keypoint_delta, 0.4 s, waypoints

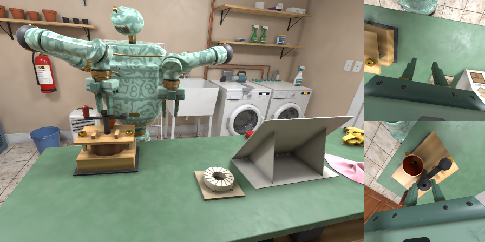R -282 259 682, 0 100 -1, 95 0 -32, 33. L -35 294 768, 0 100 0, 99 0 17, 40. Base. Camera 493, 2 39 92, 100 -6 0

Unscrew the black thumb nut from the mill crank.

R501502501530499486470499515 L500500500
